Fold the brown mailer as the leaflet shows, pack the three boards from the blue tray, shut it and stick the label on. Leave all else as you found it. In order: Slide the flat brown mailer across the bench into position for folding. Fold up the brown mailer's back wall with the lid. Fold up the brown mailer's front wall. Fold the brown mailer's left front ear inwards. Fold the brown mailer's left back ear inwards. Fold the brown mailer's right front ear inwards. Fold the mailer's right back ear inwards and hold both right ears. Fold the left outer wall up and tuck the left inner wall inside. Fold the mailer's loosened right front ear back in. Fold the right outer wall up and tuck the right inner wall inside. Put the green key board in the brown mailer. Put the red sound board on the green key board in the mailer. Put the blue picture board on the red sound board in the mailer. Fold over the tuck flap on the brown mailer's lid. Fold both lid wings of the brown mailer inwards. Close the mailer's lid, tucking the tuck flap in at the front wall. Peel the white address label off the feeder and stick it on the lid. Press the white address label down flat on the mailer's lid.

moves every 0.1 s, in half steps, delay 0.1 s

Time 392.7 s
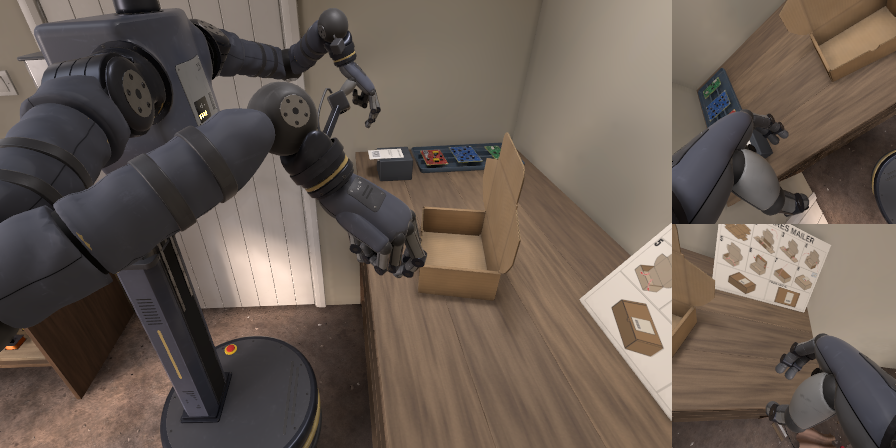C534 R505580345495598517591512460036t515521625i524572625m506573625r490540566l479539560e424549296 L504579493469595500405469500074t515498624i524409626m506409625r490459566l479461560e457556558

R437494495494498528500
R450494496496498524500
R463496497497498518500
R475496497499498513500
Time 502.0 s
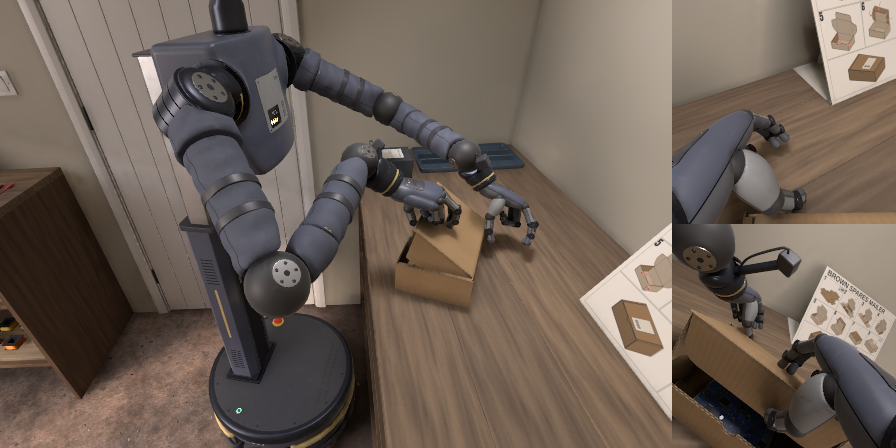C534 R545616418531595507593471477052t514513624i524580625m507580624r490541561l479540556e473593348 L592634426494586450401500512062t515492624i523414626m507414625r490459566l479461559e532584523

R492520505500500496500t501503500
R497512502i500499500r500500501l501500500
Rt500503500m500498501l501500501 Lt500499500
Rt500503500i500499500r500500502l501500502
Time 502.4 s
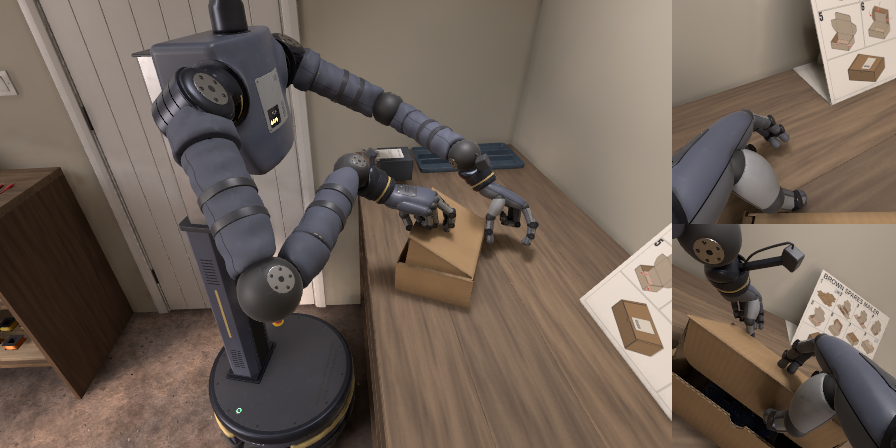C534 R544619418536593506591466477054t515512624i524581625m506582624r490541560l479540554e470595348 L592634426494586450401500512064t515493625i523414626m507414625r490459566l479461559e532584523

Rt500503500m500498501r500500502l500499502
Rt500503500r500499502l500499502
Rr500499502
Rt500505500m500497500 L504502500
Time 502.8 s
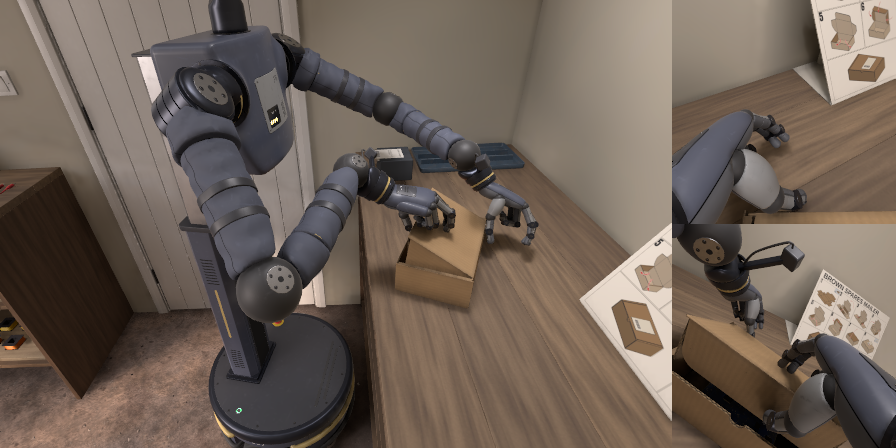C534 R543619418536593506591466477056t515511624i524581625m506582625r490541562l479539556e470595348 L592634426494586450401500512063t515493625i523414626m507414625r490459566l479461559e532584523

Rt500507500i500498500
Rr500501499l500501499
Rm500496500r500501498
Ri500497500
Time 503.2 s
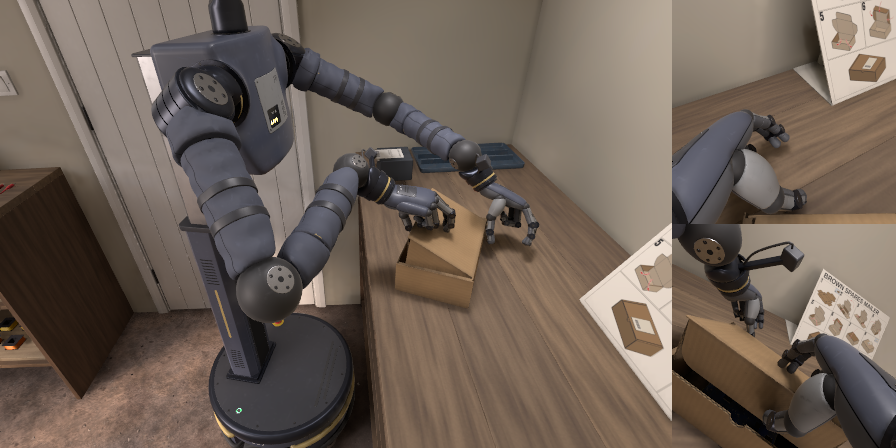C534 R543619418536593506591467477055t515511625i524581625m507583625r490541562l478540556e470595348 L593634426494586450401500512063t515493625i523414626m507414625r490459566l479461559e532584523

R497506502499500503500t500504500i500498500m500497500
R478508507500504504500t500501500i500499500m500499500r500500501
R465510512502508511500t500499500i500501500m500501500
R471508511506506525500t500498500i500502500m500501500
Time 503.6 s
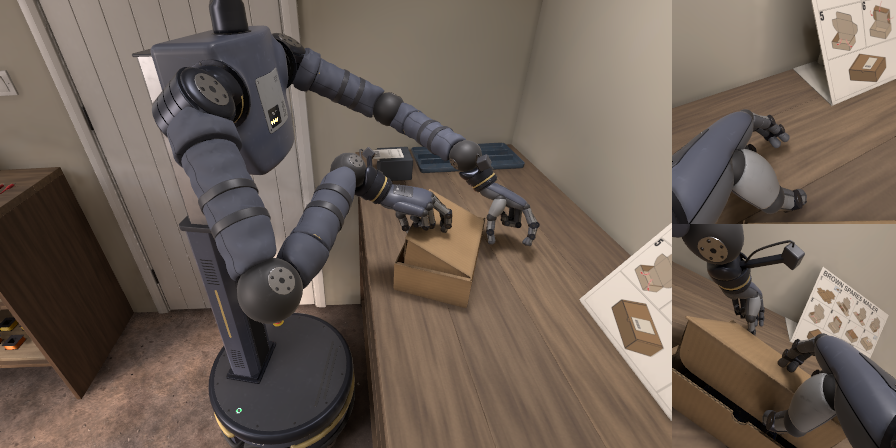C534 R541620419534594505591468475059t515510625i524583625m507585625r490541562l478540556e469596349 L593634426494586450401500512063t515493625i523414626m507414625r490459566l479461559e532584523

R483506506511502536500t500498500i500502500m500501500e522490505
R492504503511500540500t500496500i500505500m500502500l500499501
R494504502510500539500t500492500i500509500m499505500r500500502l500500502
R492504503509500532500m499504500l501499502
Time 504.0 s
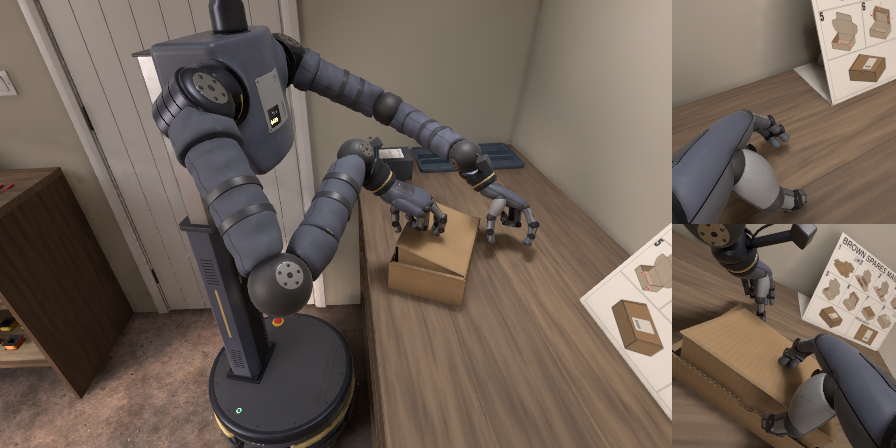C534 R536621421507599512596496472071t515504625i524589625m507593625r490541563l478540557e475595351 L593634426494586450401500512063t515493625i523414626m507414625r490459566l479461559e532584523

R490506504508500528500m498503500r500500502l501500502
R495510503507500522500
R497512502505500516500m498497500r500499501l500500501
R498512501504500510500m499495501r500499501
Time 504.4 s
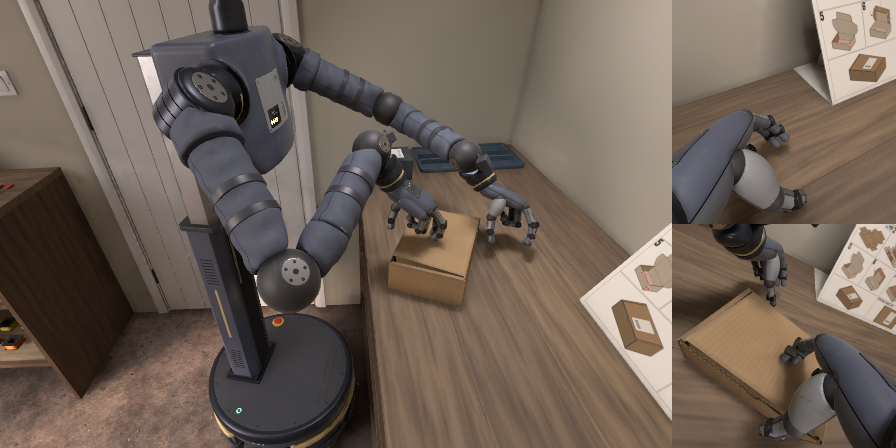C534 R535622422493598517595512472080t515500625i524594625m506599625r490541565l479539559e476595352 L593634426494586450401500512063t515493625i523414626m507414625r490459566l479461559e532584523

R498510501502500506500m499495501
R498510501m500494501
hold
Rm500495501
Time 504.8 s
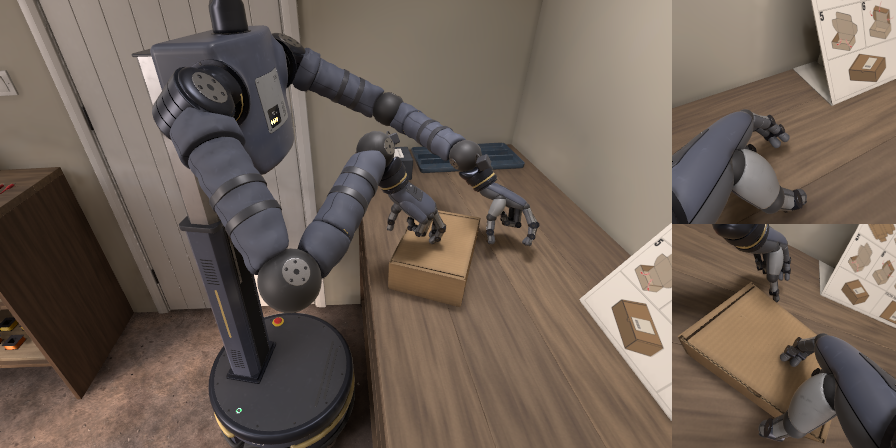C534 R534623422489598517595515472079t515500625i524594625m506594625r490540566l479539559e476595353 L593634426494586450401500512063t515493625i523414626m507414625r490459566l479461559e532584523

hold
R500504500
Rm500497500
R500502500 L500498500
R500494500e501488497 L500490500e500492500
R500482500m501498500e501476497 L500478500e500478500
R500466500m501501500e499464498 L500466500e500466500
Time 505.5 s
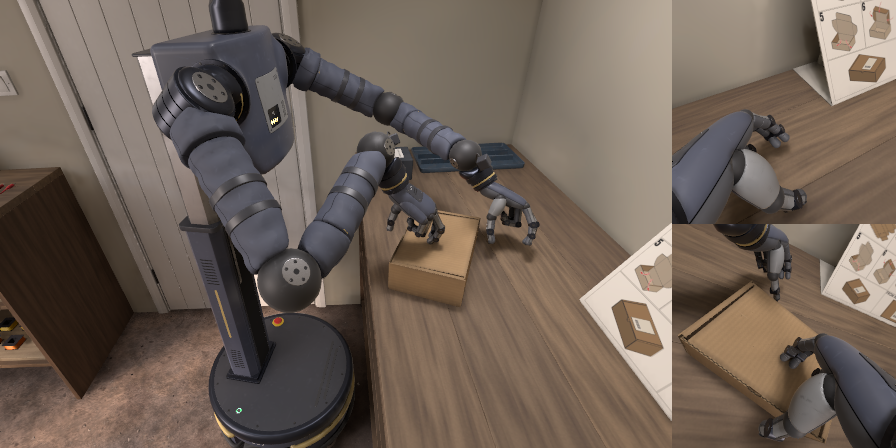C534 R534623422489598517595516472077t515500625i524594625m506591625r490540566l479539559e477594353 L593633426494586450401500512063t515493625i523414626m507414625r490459566l479461559e532583523

R498454501m500502500e500458500 L498456501e500458500
R500446500e503454501 L498448501e501454502
R500448500e503456501 L500450500e501454502
R500452500e502456499 L500454500e503456501
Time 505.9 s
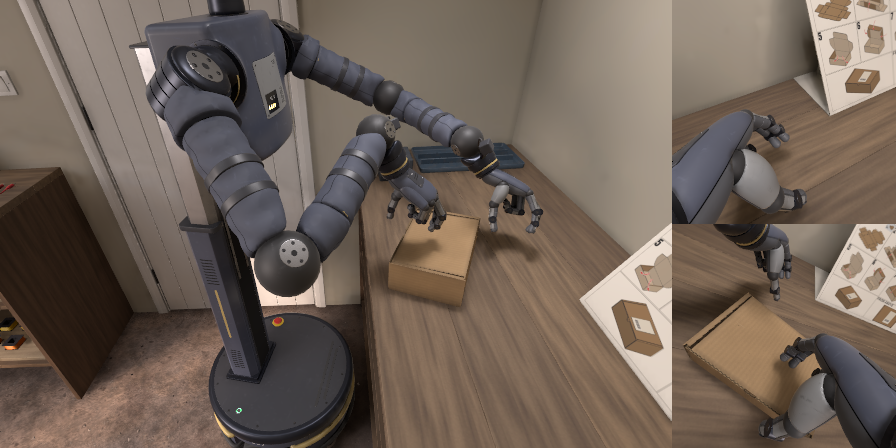C534 R534612422489598518595516472078t515500625i524594625m506593625r490540566l479539559e477583353 L593622426494586450401500512063t515493625i523414626m507414625r490459566l479461559e532572523

R500460500e500458500 L500460500e500458500
R500460500e500458500 L500458500e500458500
R500458500e500458500 L499458498e500458500
R500458500e500458500 L500458500e500458500
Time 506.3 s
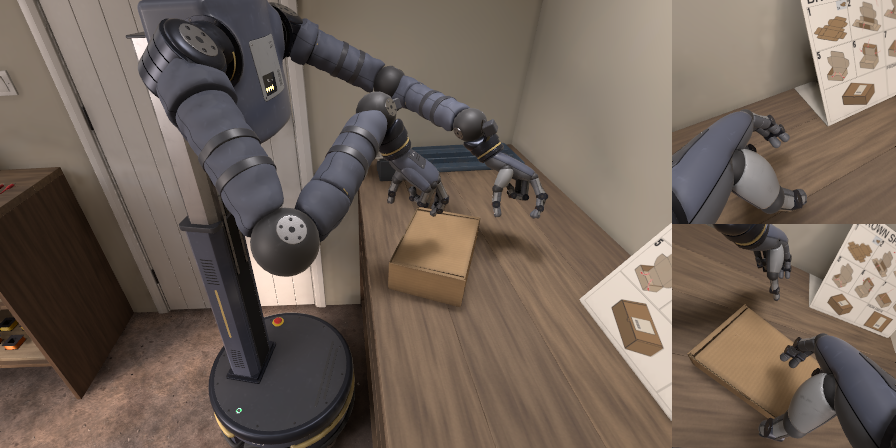C534 R534604422489598518595516472078t515500625i524594625m506593625r490540566l479539559e477576353 L593614426494587450401500512063t515493625i523414626m507414625r490459566l479461559e532565523

R500460500e497460499 L500460500e500460500
R500460500e497460499 L500460500e500460500
R500460500e499460498 L500460500e500460500
R500460500e500460500 L500460500e500460500
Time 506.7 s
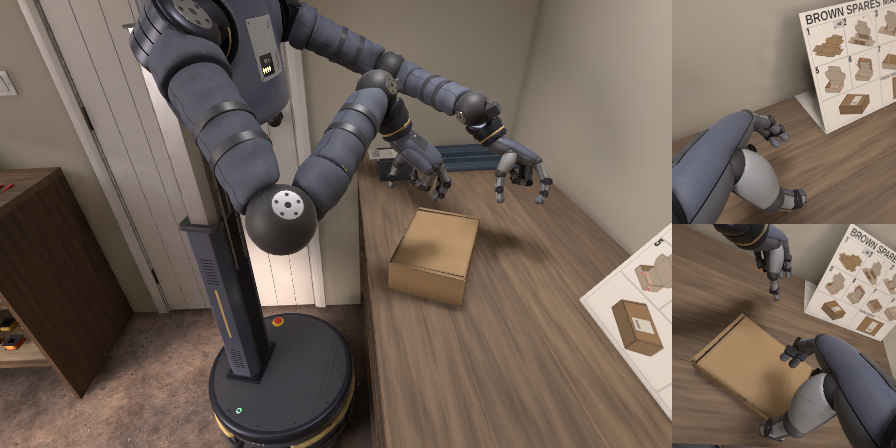C534 R534593422489598518595516472078t515500625i524594625m506593625r490540566l479539559e477565353 L593604426494586450401500512063t515493625i523414626m507414625r490459566l479461559e532553523

R500462500e499460498 L500460500e500460500
R498466501e497462499 L500466500e499462498
R500476500e494468499 L498476501e496470498
R500490500 Le497484499
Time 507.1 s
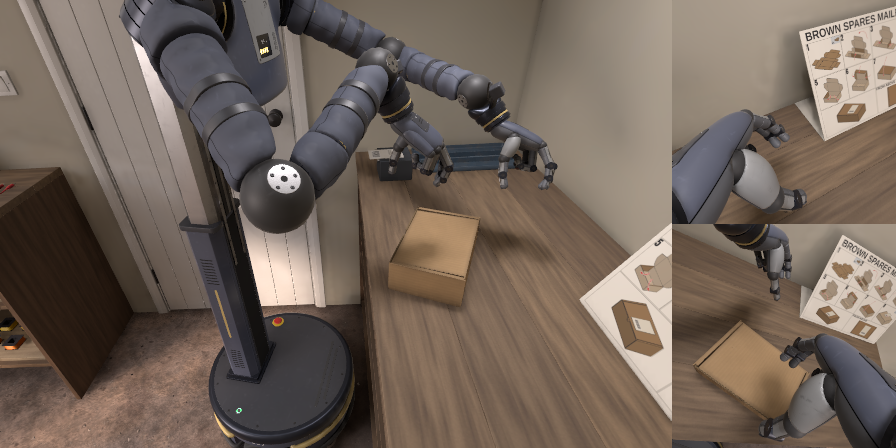C534 R534586422489598518595516472078t515500625i524594625m506593625r490540566l479539559e477558353 L593597426494586450401500512063t515493625i523414626m507414625r490459566l479461559e532547523

L500498500
hold
hold
hold
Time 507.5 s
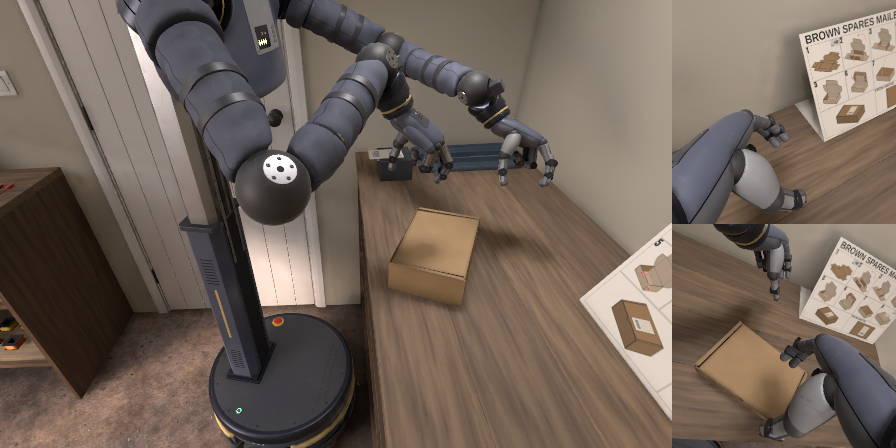C534 R534585422489598518595516472078t515500625i524594625m506593625r490540566l479539559e476556353 L593596426494586450401500512063t515493625i523414626m507414625r490459566l479461559e532545523

hold
Le491520496
Le477542491
L499500498e472550485
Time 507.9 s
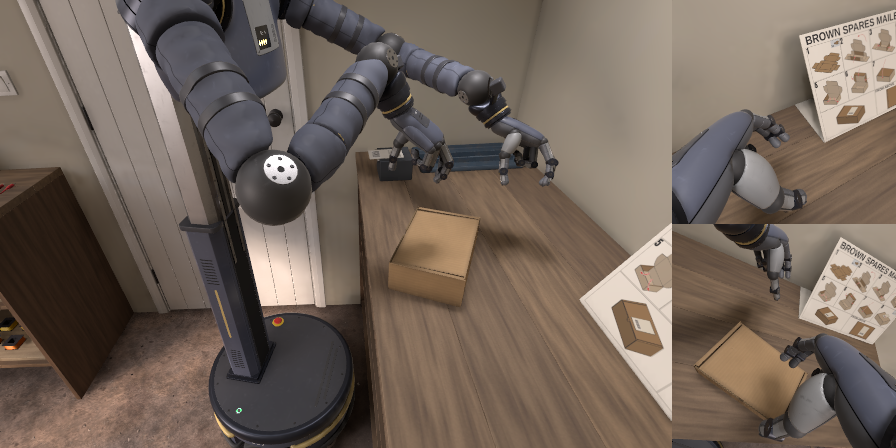C534 R534585422489598518595516472078t515500625i524594625m506593625r490540566l479539559e476556353 L593595426494586450401500512063t515493625i523414626m507414625r490459566l479461559e531546523

Le469548481
Le467546478
Le464544473
Le465542470
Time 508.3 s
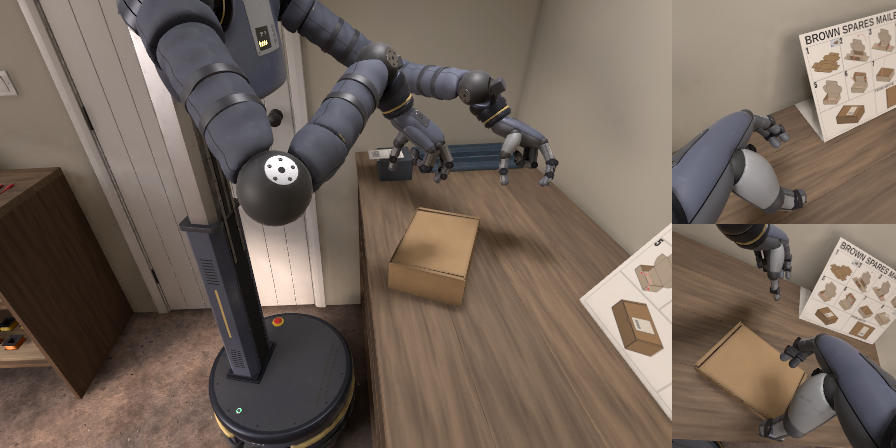C534 R534585422489598518595516472078t515500625i524594625m506593625r490540566l479539559e477556353 L593595426494586450401500512063t515493625i523414626m507414625r490459566l479461559e522559517

Le464540466
Le464536461
Le463532457
Le462528455
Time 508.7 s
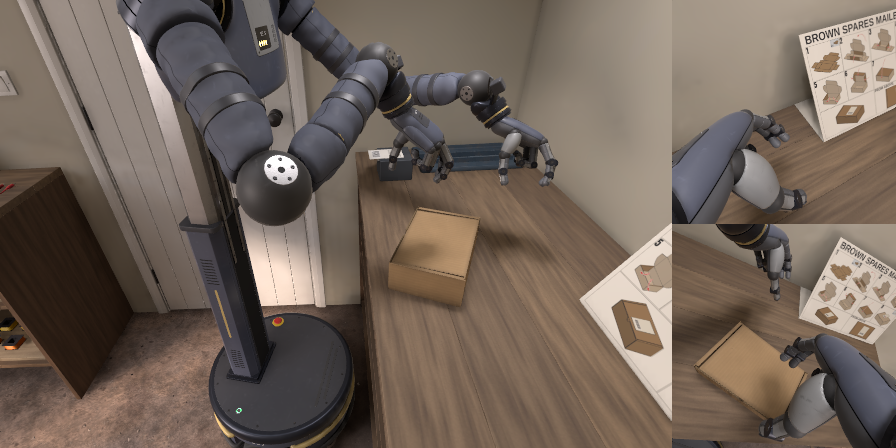C534 R534585422489598518595516472078t515500625i524594625m506593625r490540566l479539559e477556353 L593595426494586450401500512063t515493625i523414626m507414625r490459566l479461559e515567509

Le466522458
hold
L500500500
hold
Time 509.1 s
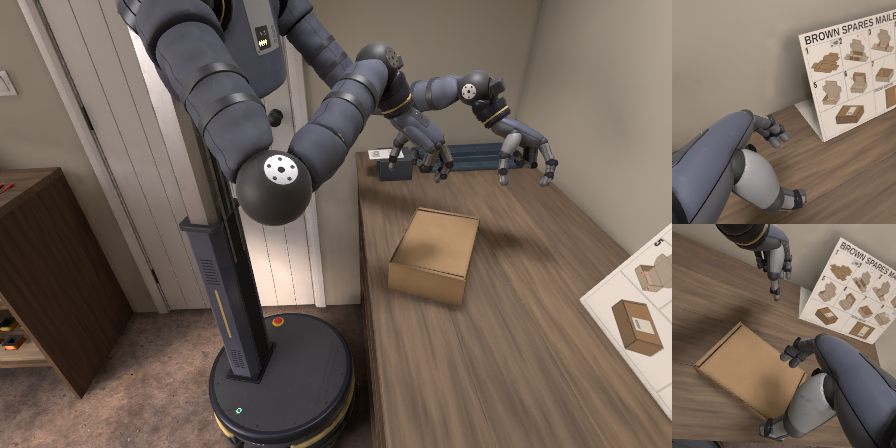C534 R534585422489598518595516472078t515500625i524594625m506593625r490540566l479539559e477556353 L593595425494586450401500512063t515493625i523414626m507414625r490459566l479461559e510570503

hold
hold
R503510486501484497500t500505500i500493500m500493500 L464502537503504479500t500495500i500506500m500507500e461534555
R508522471501468494500t500510500i500487500m500488500 L428506574507506458500t500490500i500511500m500512500e417562604
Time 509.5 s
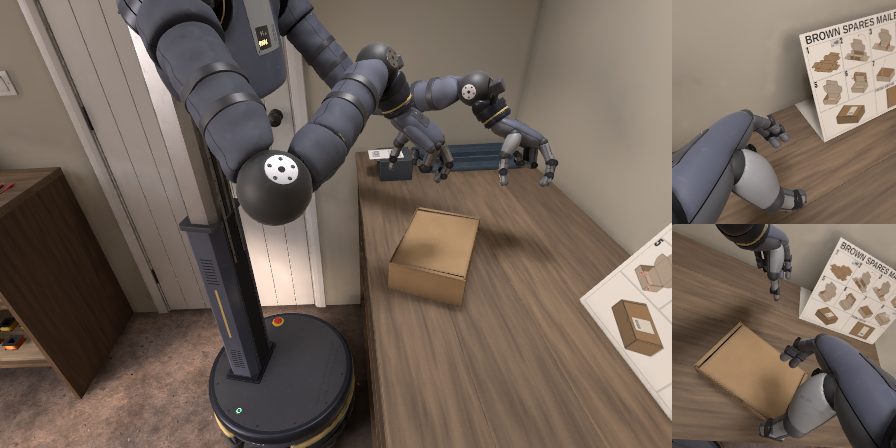C534 R534585422489598518595516472078t515500625i524594625m506593625r490540566l479539559e476556353 L593595426494586450401500512063t515493625i523414626m507414625r490459566l479461559e510570504

R507526467500464493500t500510500i500488500m500488500 L410508590505508452500t500490500i500511500m500512500
R507524470499464491500t500510500i500488500m500488500 L407504589504510450500t500490500i500512500m500512500
R510524468499462491500t500509500i500488500m500488500 L411506587506510449500t500490500i500506500m500505500
R512526466500462493500t500509500i500489500m500489500 L414508585507510451500t500495500i500506500m500505500
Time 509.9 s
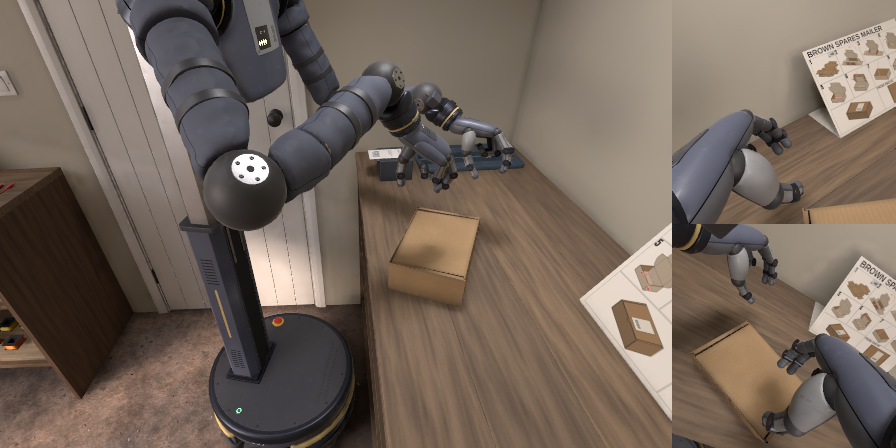C534 R536590415490598515599511497053t515511625i524580625m506579625r490540566l479539559e469552344 L577597443521586454407532518039t515482625i523427626m507428626r490459566l479461559e490582527

R514528465500464493500t500509500i500495500m500495500 L414510585505510452500t500496500
R512526466500464493500t500501500 L415510587504508450500t500497499m500503499
R509524469500464493500t501510498i499493499m500494498r500500499l500500499 L413510588505508452500t501492498i500504499m500504499r500500498l500500499
R507524467500464493500t500505500i500499500m500499500r500500501l500500501 L415512589507506455500t500498500i501500500m500499500r500501500l500501500
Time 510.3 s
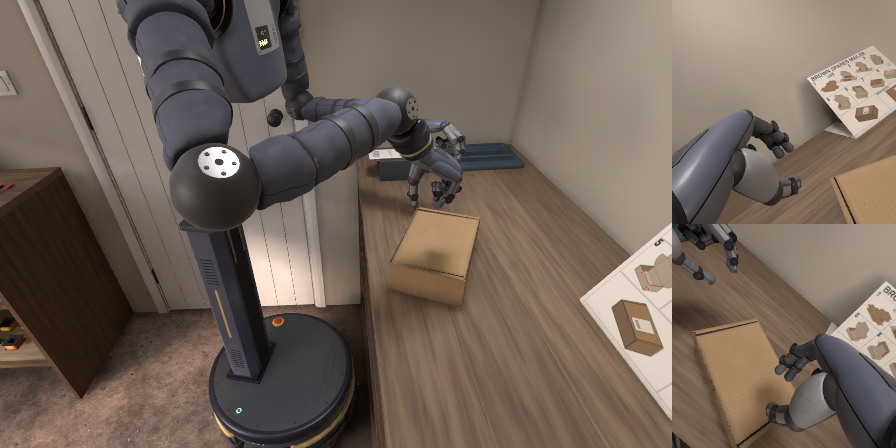C534 R539596408491599512597506525034t515520625i524570625m506570625r490540566l479539559e463547338 L560598462549575455426563525027t515475625i523433626m506433625r490459566l479461559e460583545

R511526465500464493500t501509498i499496499m500496499r500500499l501500500 L419514589506498461500i500499500m500499500
R512528466500464493500t500500501i500502501m500502501r500500501 L423516591505492471500r500500501
R512526466500462493500t500499500 L428518593503482482500t500501500
R512526466500462493500 L432518595501476490500
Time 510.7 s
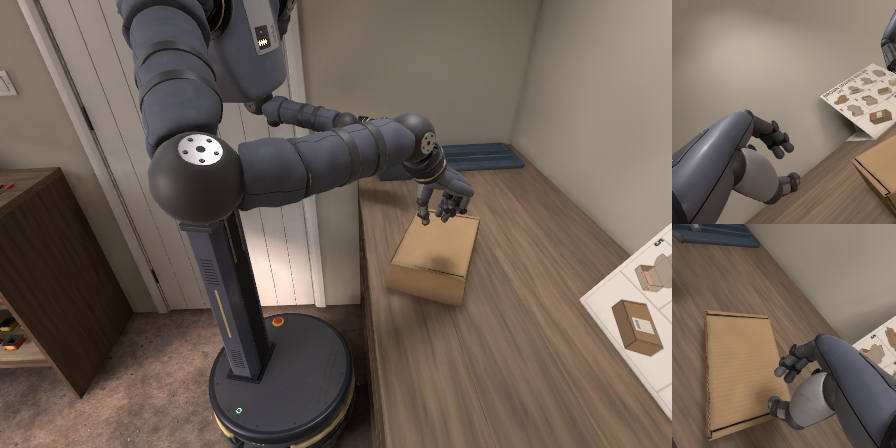C534 R542602400493599509584501554025t515527624i523567625m506567625r490540566l479539559e461543335 L541600485569559460448580528025t515473625i523433625m506433625r490460566l478461559e422574542

R512526466499462491500i500501500 L433520597501470494500
R510526468497462492500 L435520595501468497500
R510526468498464494500 L437522594500466500500
R510524470500466493500 L437522594500466500500e445460450
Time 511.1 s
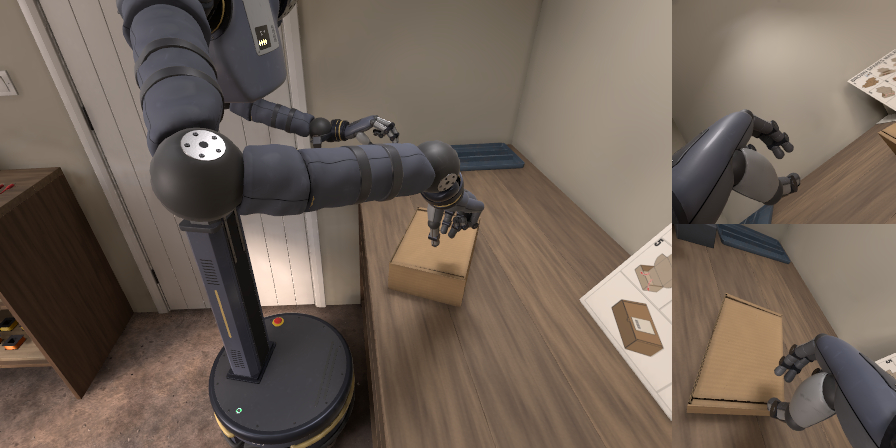C534 R544607393496600507568497573028t515525624i524568626m506568625r490540566l479539559e462543335 L529603503578557474446582518026t515474624i523432625m506433625r490460566l478461559e407567532

R507514481500478496500 L436520597500466500500e455458477
R501504494499492498500 L437520599500466500500e463460497
L437520599500466500500e470464505
L439524595500468500500e478468514
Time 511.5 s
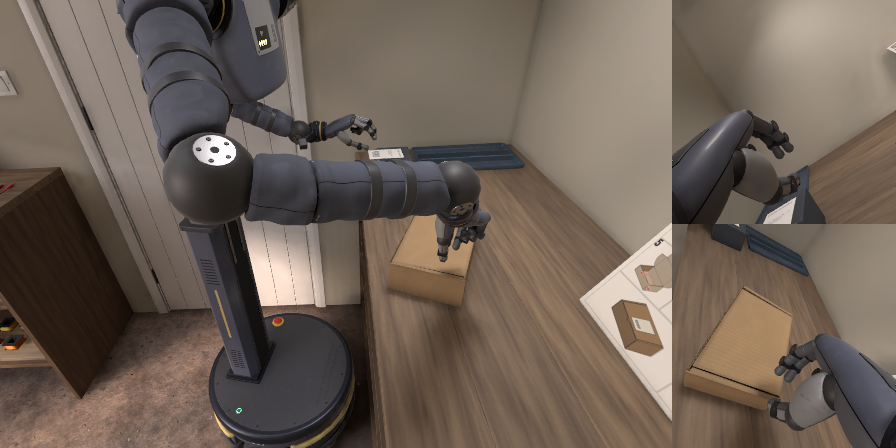C534 R545611389498600507555495583028t515525624i524569626m506568625r490540566l479539559e464544337 L514608527582557496443582503026t515474624i523432625m506433625r490460566l478461559e395556527

R500500500 L455534585500470500500e492488510
L475546573501474502500e510512496
L505556546501484502500
L527558521
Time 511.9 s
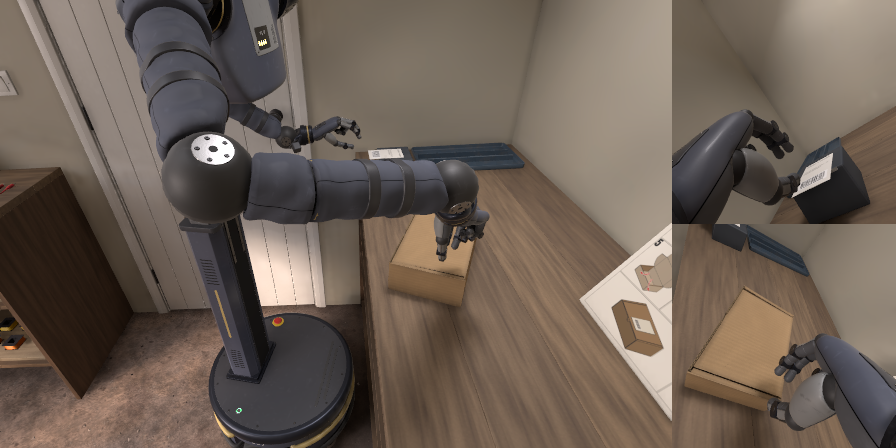C534 R545611389498600507555495583028t515525624i524569626m506568625r490540566l479539559e464544337 L505615543581557510443582493026t515474624i523432625m506433625r490460566l478461559e395556528

L523540507500498500500
hold
L498502501
hold
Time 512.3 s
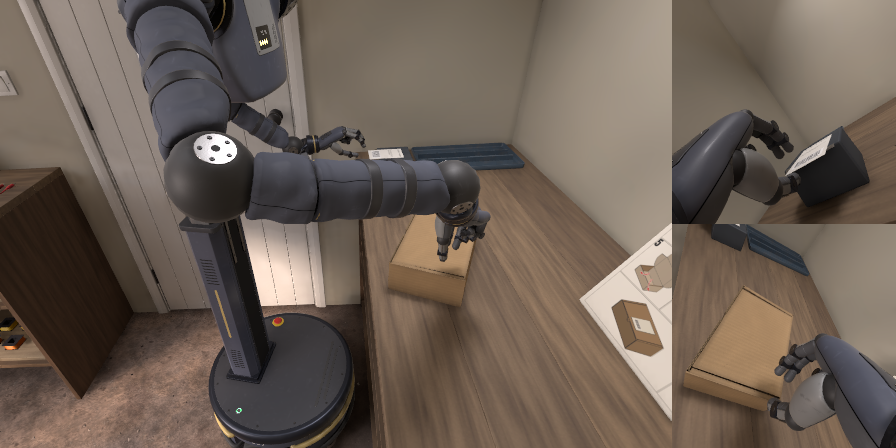C534 R546611389498600507555495583028t515525624i524569626m506568625r490540566l479539559e464544337 L510623546581557513444582491026t515474624i523432625m506433625r490460566l478461559e401562529

hold
hold
L513508499
L526516496
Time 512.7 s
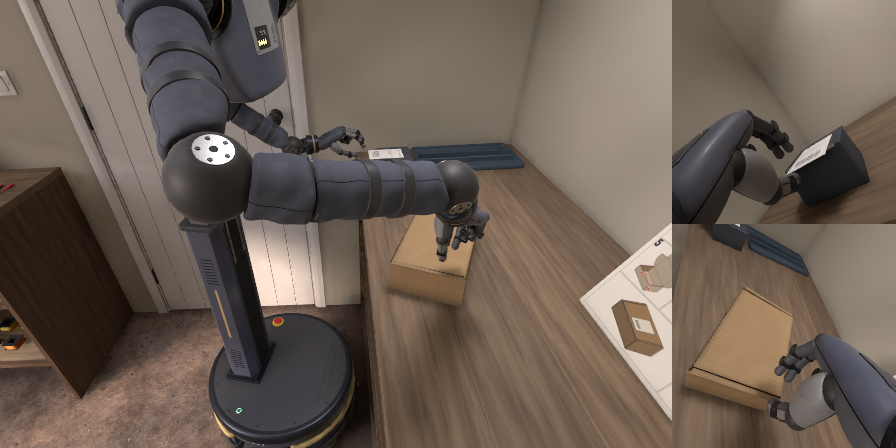C534 R545611389498600507555495583028t515525624i524569626m506568625r490540566l479539559e464544337 L510623546581557513443582491026t515474624i523432625m506433625r490460566l478461559e402563529

L528516496
L526514500
L525510503
L519508504
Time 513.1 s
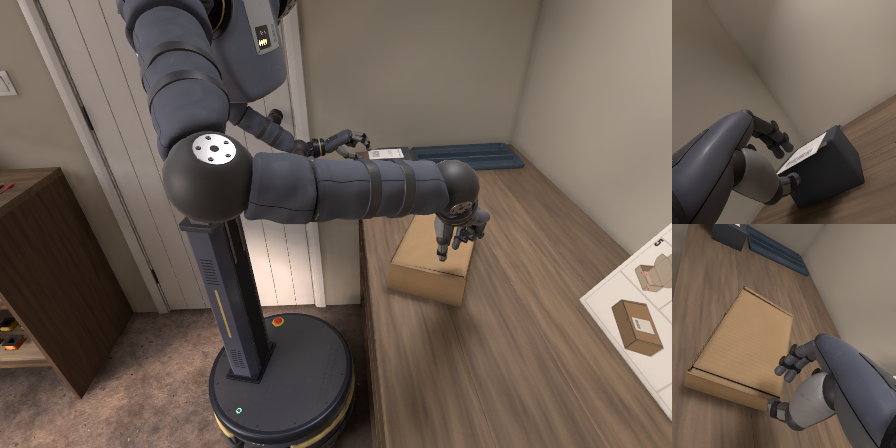C534 R545611389498600507555495583028t515525624i524569626m506568625r490540566l479539559e464544337 L516627546581557513444582491026t515474624i523432625m506433625r490460566l478461559e406567529

L511504502
hold
hold
hold
hold
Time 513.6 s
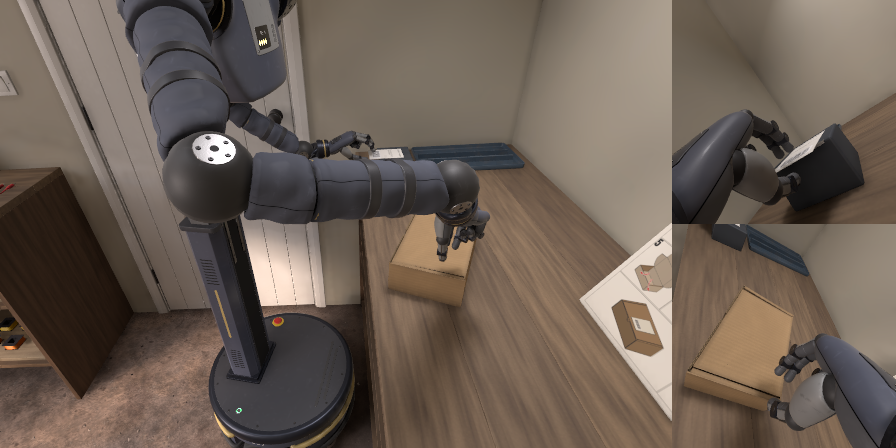C534 R545611389498600507555495583028t515525624i524569626m506568625r490540566l479539559e464544337 L518627546581557513443582491026t515474624i523432625m506433625r490460566l478461559e407568529

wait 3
Lt500495500i500505500m500504500
hold
Lt500495500i500505500m500504500
Lt500496500i500505500m500504500
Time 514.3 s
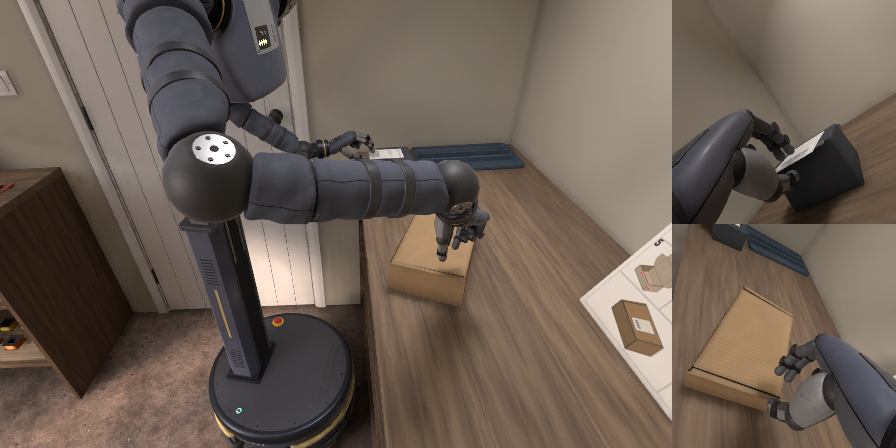C534 R545611389498600507555495583028t515525624i524569626m506568625r490540566l479539559e464544337 L518627546581557513443582491018t515469624i523437626m506436625r490460566l478461559e407568529

Lt500496500i500505500m500504500
Lt500496500i500506500m500504500
Lt500496500i500506500m500504500
Lt500496500i500506500m500504500
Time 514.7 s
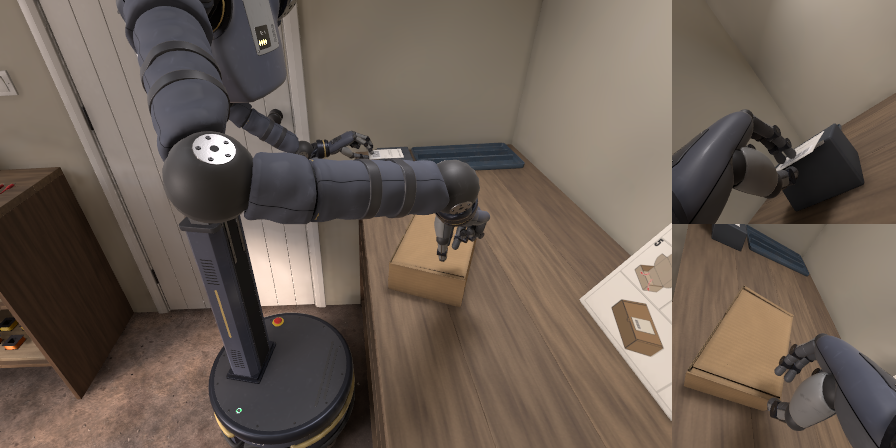C534 R545611389498600507555495583028t515525624i524569626m506568625r490540566l479539559e464544337 L518627546581557513443582491006t515464624i524444626m506442625r490460566l478461559e407568529

Lt500495500i500506500m500504501
Lt500495500m500505500
Lt500494500i500501499m500505500
L500500500t500494498i499505498m500502499
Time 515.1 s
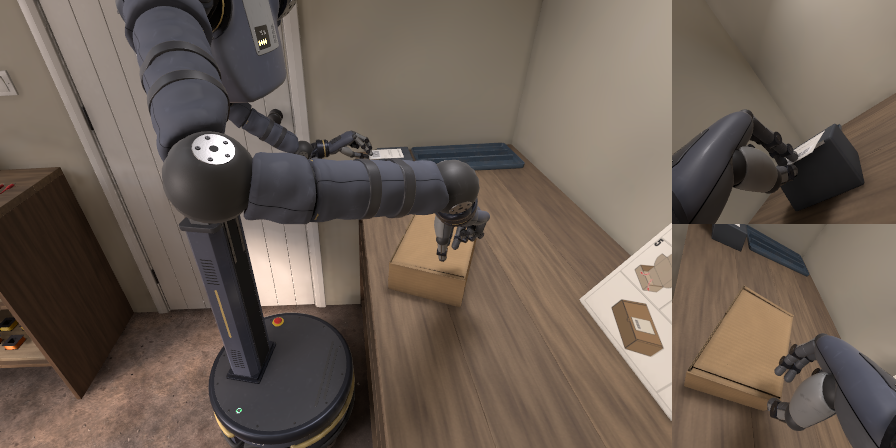C534 R545611389498600507555495583028t515525624i524569626m506568625r490540566l479539559e464544337 L517627546581557513444582491000t515462625i524447626m507447626r490460566l478461559e407568529

Lt500491497i499506498m499502498r500500498l501499499
Lt500491496r500500497l501499498
hold
L500492500i499503499r500500498l500500498
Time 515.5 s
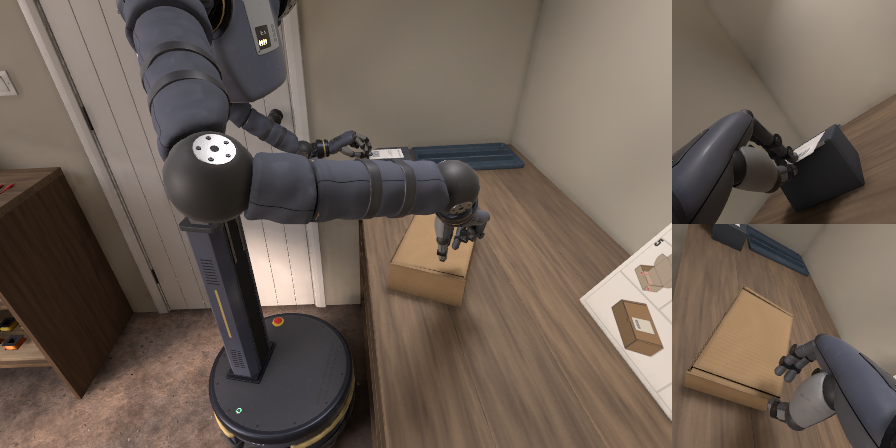C534 R545611389498600507555495583028t515525624i524569626m506568625r490540566l479539559e464544337 L518627546581557513444582491000t515462625i524450626m506448624r490460564l479460558e407568529

L500478500
L500466500t501491497
L498460501t501491497i499504499r500499499
L497448499t501489497i499505498m500503499r500499498l500499499
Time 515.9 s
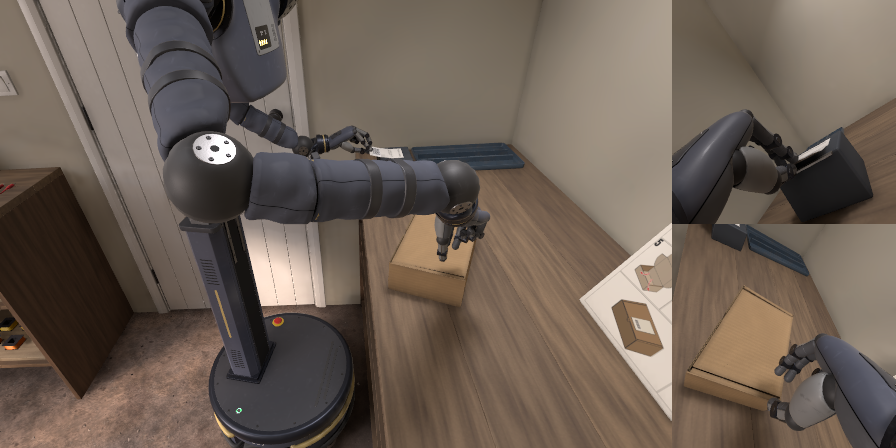C534 R545611389498600507555495583028t515525624i524569626m506568625r490540566l479539559e464544337 L518621546581557513443582491000t515460624i524450626m506447624r490460562l479461556e404565529

L497438499
L498432501t501489496i498506497m500506497l500499498
L500430500t502488496i498507498r500500498
L503432486500502500500t502487495i498507497m500505497
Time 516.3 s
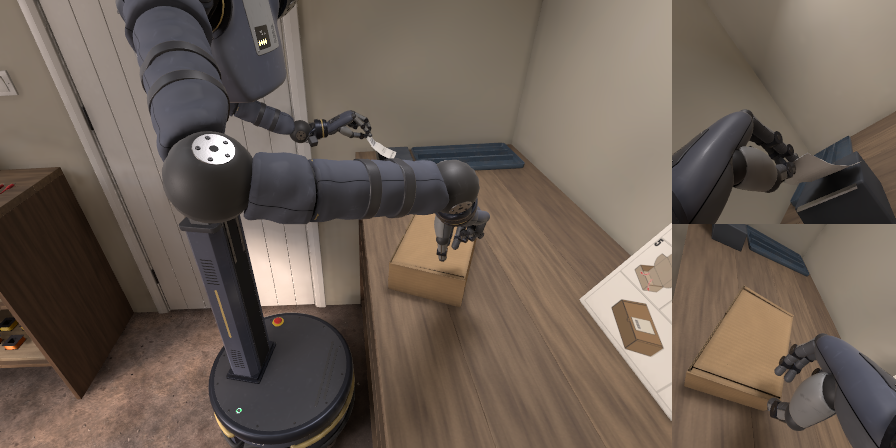C534 R545611389498600507555495583028t515525624i524569626m506568625r490540566l479539559e464544337 L517606546581558513443582491000t515459624i524450625m506449624r490459560l478459555e398559528

L509436466502504499500e481478496
L515452441502506499500t502485494i497509497m499506497r499499499l500500499e488488500
L519478417501508497500e500502500
L522496403502510499500t502483493i496510496m499508496r500499498l500499498e510514494
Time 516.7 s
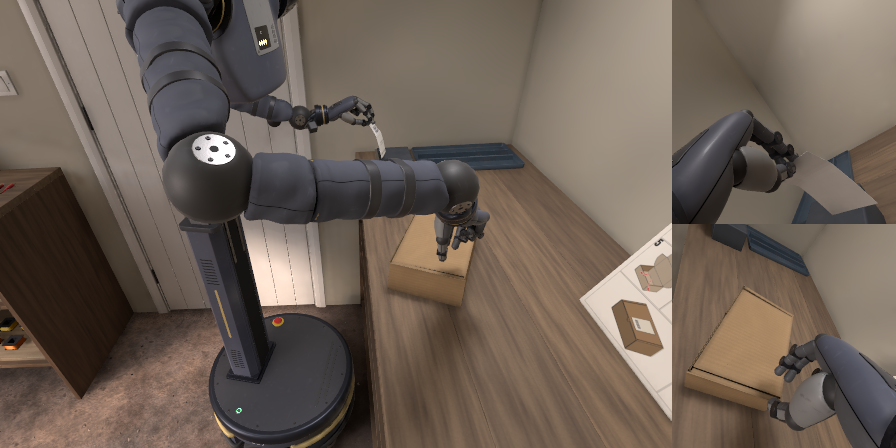C534 R545611389498600507555495583028t515525624i524569626m506568625r490540566l479539559e464544337 L520596534582557510443582494000t515459624i525450626m506449624r490458559l478459554e395557527

L524502400502510499500e515520490
L523502398502512499500t503481492i496511496m500508496r500499498e517522494
L521504399500512500500e521526496
L522504401500512500500e526528496
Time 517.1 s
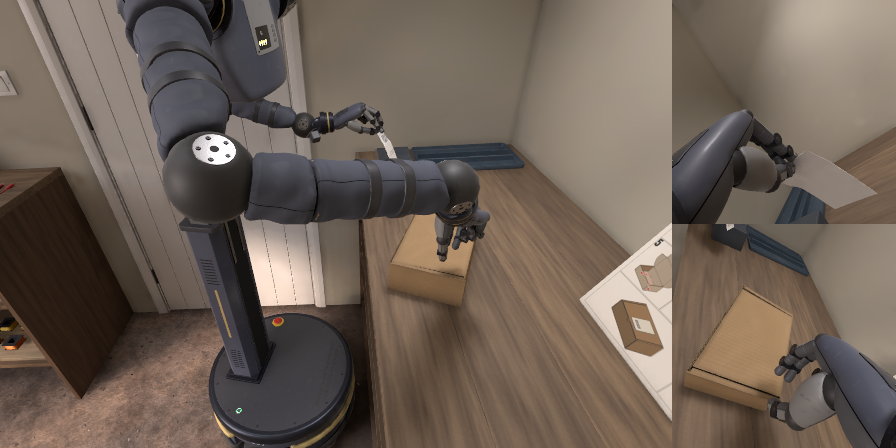C534 R545611389498600507555495583028t515525624i524569626m506568625r490540566l479539559e464544337 L525597511582557504443582500000t515458624i523451625m506449624r490457557l478458552e399562525

L522502401502510499500t503481492m499509495r500500499l500500499e530530495
L522502401503510501500e532532491
L522504401503512501500e536534489
L522504401502512499500e539536487
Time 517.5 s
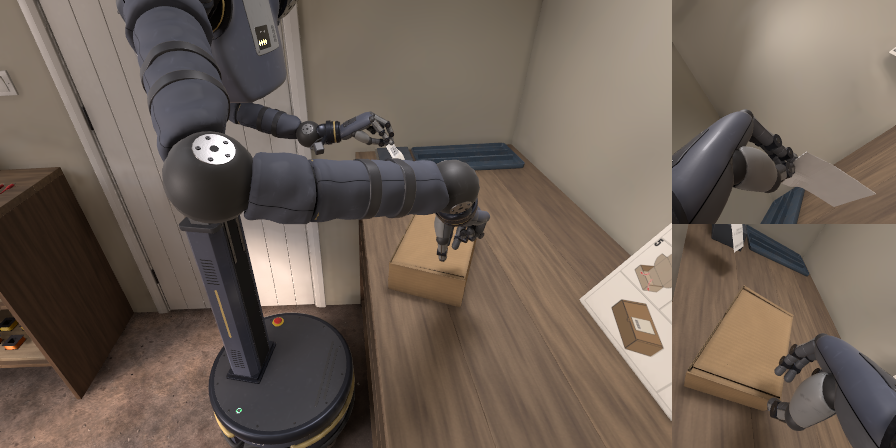C534 R545611389498600507555495583028t515525624i524569626m506568625r490540566l479539559e464544337 L530598489582557499444582505000t514458624i523451625m505449624r490457556l478458551e406569522

L522502401500512500500e544536484
L522502401501510502500e549536483
L522502401503510501500e553536483
L522502401502512499500e558536483
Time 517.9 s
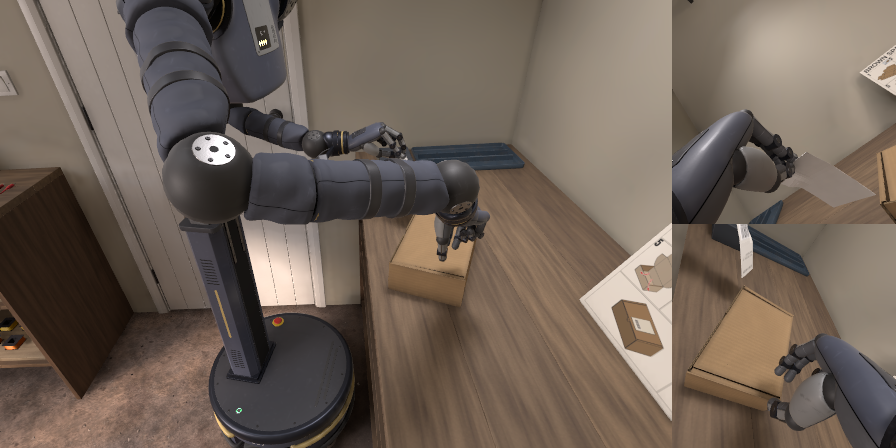C534 R545611389498600507555495583028t515525624i524569626m506568625r490540566l479539559e464544337 L535598469582557494444582510000t514458624i523451625m505449624r490457556l478458551e414575519

L522502401502512499500e564534481
L522502401501512502500t505481492m500510494e570532480
L522502401501510502500e576530478
L522502401502510499500e582526477
